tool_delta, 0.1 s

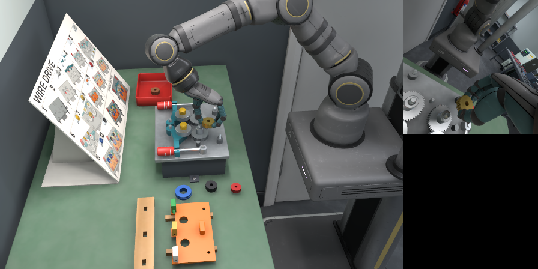R 17 628 775, -1 100 -1, 98 0 -22, 21, tips 12 21 105, 20 55 106, 4 54 105. Base. Camera 1583, 0 66 76, 100 0 0

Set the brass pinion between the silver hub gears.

R541488509499501474485t502521494i498488496m500492497 B500500500
